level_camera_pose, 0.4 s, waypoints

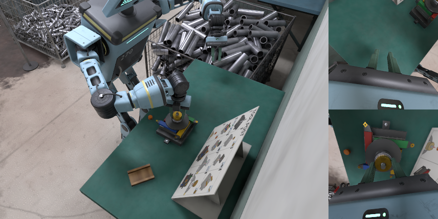R 52 888 716, 0 100 0, 97 0 -23, 45. L 285 855 1090, 2 76 -65, -100 0 -3, 25. Base. Camera 1003, -1 76 64, 100 1 0
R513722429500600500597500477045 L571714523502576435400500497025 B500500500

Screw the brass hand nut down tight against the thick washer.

R513722429500600500543500410035 L571714523503577436400499495025
